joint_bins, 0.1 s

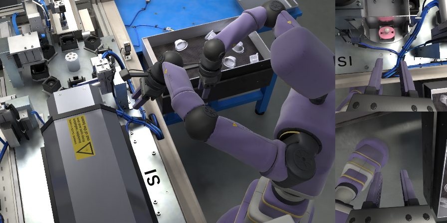R joints 114 37 -106 108 -80 76 -152, 370 -82 171, 8 7 -99, 64 -77 -1, 30. L joints 119 15 -112 72 81 -82 91, 513 98 243, 47 32 -82, 57 -82 1, 27. Torso joints 331. Camera 109 730 1181, 26 -54 -80, -90 -44 1

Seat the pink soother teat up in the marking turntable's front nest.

128 128 128 128 128 128 128 114 130 126 130 132 129 125 132 101 128
